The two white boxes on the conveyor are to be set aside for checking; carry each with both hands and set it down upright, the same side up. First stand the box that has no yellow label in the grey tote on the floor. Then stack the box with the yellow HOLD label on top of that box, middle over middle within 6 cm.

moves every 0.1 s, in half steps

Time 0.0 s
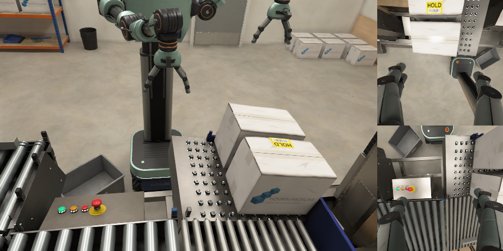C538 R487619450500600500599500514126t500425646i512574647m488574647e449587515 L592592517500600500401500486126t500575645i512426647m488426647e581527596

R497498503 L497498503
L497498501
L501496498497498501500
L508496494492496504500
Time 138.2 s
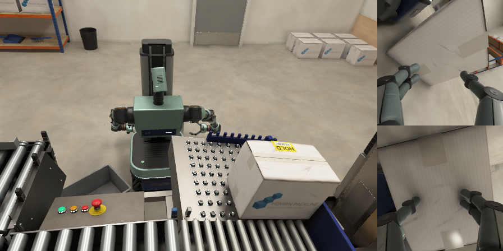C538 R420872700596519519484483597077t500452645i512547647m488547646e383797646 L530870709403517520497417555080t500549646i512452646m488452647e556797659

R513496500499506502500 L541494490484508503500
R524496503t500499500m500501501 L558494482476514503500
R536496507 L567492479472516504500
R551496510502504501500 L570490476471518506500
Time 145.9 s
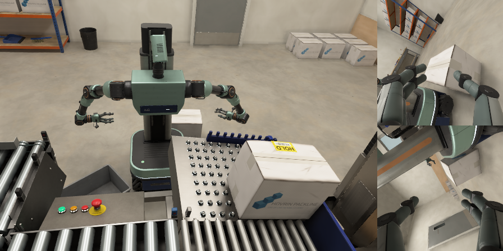C538 R368811658595507531481590540084t500449646i512550647m488550647e351739629 L582813693422526557547585526053t500535646i512465646m488465647e582734648

R500482500e505488497 L498484499e494488498
hold
R501498498
hold
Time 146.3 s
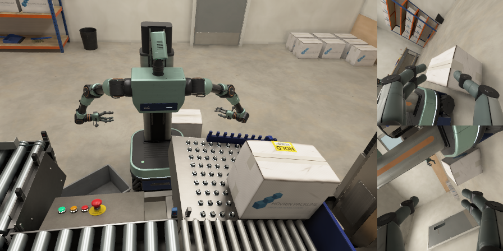C538 R368809658595507531481590540084t500449646i512550647m488550647e351737629 L582812693422526557546585526053t500535646i512465646m488465647e582733647

hold
R496504486492498498500t500504500i500498500m500497500 L500498500497502501500
R494508473485494495500t500513500i500490500m500489500 L499500502493502502500
R490514457479488493500t500513500i500489500m500488500 L499502502490504505500
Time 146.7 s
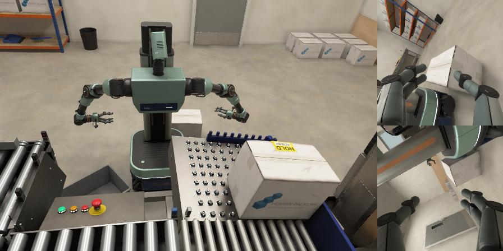C538 R367810655594507532482592534077t500453646i512548647m488547647e351737627 L582812693422526557546586524053t500535646i512465646m488465647e582733648

R488518446473484494500t500509500i500489500m500488500 L497504503487506508500
R487520440469482492500t500504500i500488500m500488500 L497506503484506510500
R489518440469482492500t500509500i500488500m500488500 L497504503485506508500
R489518440469482492500t500511500i500488500m500488500 L497506501485506508500
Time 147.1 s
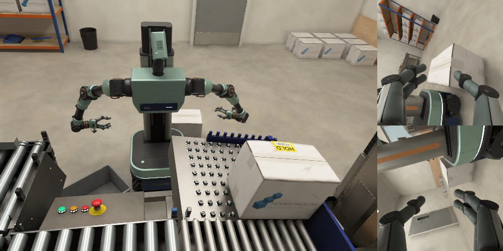C538 R365815643590510543484598511053t500463646i512533647m488532647e347738622 L581813694423527557541590512053t500535646i512465646m488465647e581733648

R487516441469482492500t500512500i500494500m500495500 L497506501485506508500
R487516440469482492500t500506500i500494500m500495500 L497506503485504508500
R489516442468480494500t500503499i500497499 L497504503485504508500
R489516440468480494500t500508497i500491498m500491498 L497504503485506508500
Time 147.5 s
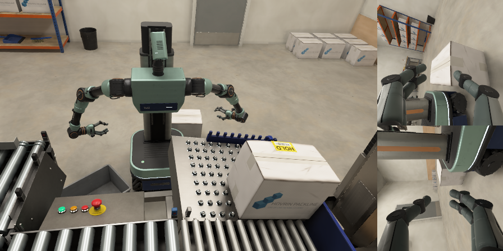C538 R362819631584517552489598486034t500474646i512525647m488525647e344737617 L581815694423529557536593501053t500535646i512465646m488465647e581734648

R489516442470480495500t500504499i500497499m500498499 L497504501487506508500
R489514440470480495500t500507499i500495499m500496499 L497506501487506508500
R491514441470482495500t500497502i500503501m500503501 L497506501485506508500
R489514442470480495500 L497506503485506508500
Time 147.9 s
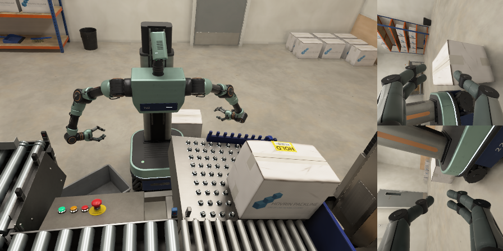C538 R360822619576526559497593463024t500479644i512521646m488521646e341737611 L580816695424530557530595489053t500535646i512465646m488465647e580734649

R489514440470480495500i500503501 L497504503485506508500
R489512440470480495500t500498500 L497504501487506508500
R491512443470480497500 L497506501487506508500
R489512442470478497500 L497506503485506508500
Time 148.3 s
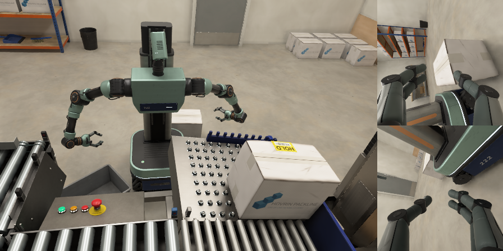C538 R357825606568537563507582444031t500475646i512524647m488523646e338736605 L580818695424532557523595478053t500535646i512465646m488465647e579735649

R489512440470478497500 L497506503485508508500
R489512440470478497500 L497504503485508508500
R489512442470480497500 L497506503487506508500
R489512440470478497500 L497506503487506507500
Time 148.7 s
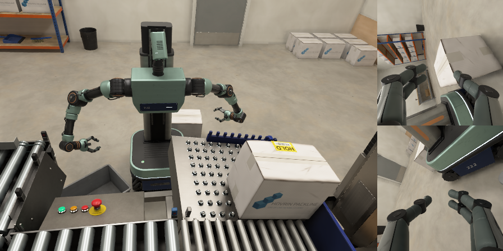C538 R354828594559550564519568429031t500475645i512524647m488524646e337735600 L579819696425533558516593467053t500535646i512465646m488465647e579735649

R490510438471478499500 L497506503485506508500
R489510440471478499500 L499504504485506508500
R489512442471478499500 L497506503487506508500
R487512441471478499500 L497506501487508508500
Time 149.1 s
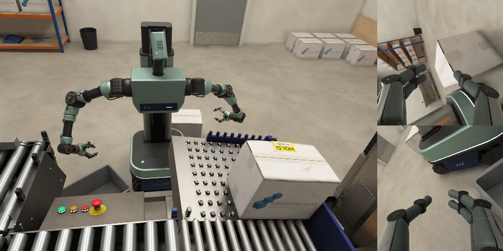C538 R352831581549563560533551420031t500475645i512524647m488524646e335734596 L578821697426535557509590456053t500535646i512465646m488465647e578735650

R487512440470478501500 L497506501485508508500
R487512440470478501500 L497506503485508508500
R487512440470478501500 L497506503485508508500
R486514439470478503500 L497506503484508510500
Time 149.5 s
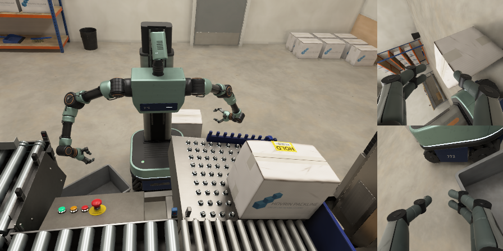C538 R349834568539576552546533418031t500475645i512524647m488524646e335734592 L578822698427537558500584447053t500535646i512465646m488465647e578735650

R483516440469480505500 L497506503484506510500
R483516440469480505500 L497508503485506508500
R483518440469480507500 L497508503485508508500
R481520442468480509500 L497506503484510510500
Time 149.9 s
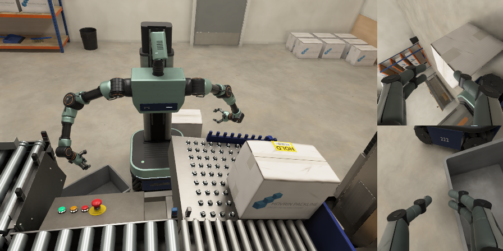C538 R345838555529588539558517420031t500475645i512524647m488524646e334734590 L577824698428539557492578437053t500535646i512465646m488465647e577736651

R477524445468482509500 L497506503482510509500
R475528446469484511500 L497508503482510509500
R474530448469486513500 L495508503484508510500
R479524460476488511500 L497506503487506508500
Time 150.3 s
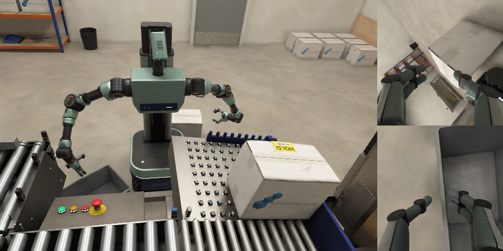C538 R339844543518596521567504426031t500475645i512524647m488524646e336737590 L576826699429540557482568429053t500535646i512465646m488465647e576736651

R484518470481492509500 L499504502490506505500
R490508484 L499502502495504503500
R497502497
R500500500
